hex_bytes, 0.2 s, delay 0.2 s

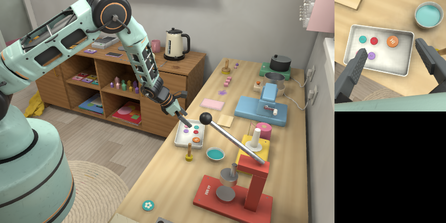R 85 633 884, 64 76 9, 14 0 -99, 80. Camera 768, 0 56 83, 100 0 0

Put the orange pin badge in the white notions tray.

done
